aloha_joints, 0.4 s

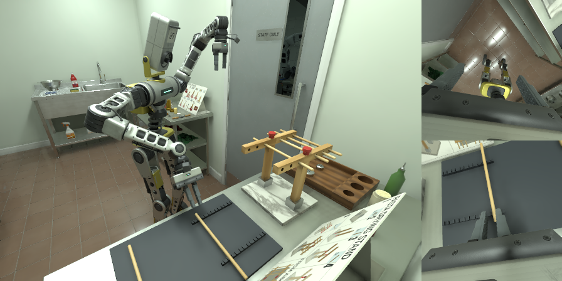R joints 96 68 -123 100 -139 53 -90, 517 -449 83, 54 -34 -77, -53 -85 0, 18. L joints 157 22 -126 79 -32 103 -137, 380 135 501, 0 0 -100, 0 -100 0, 110. Torso joints 481. Base. Camera 783 -926 602, -36 83 -44, 92 40 0
[2.742, 0.381, -2.191, 1.374, -0.558, 1.790, -2.387, 1.00, 1.677, 1.194, -2.151, 1.741, -2.428, 0.917, -1.579, 0.16, 0.481, 0.000, 0.000, 0.000]

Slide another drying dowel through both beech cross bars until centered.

[2.741, 0.381, -2.191, 1.373, -0.558, 1.791, -2.387, 1.00, 1.673, 1.198, -2.152, 1.737, -2.432, 0.911, -1.578, 0.16, 0.480, 0.000, 0.000, 0.000]
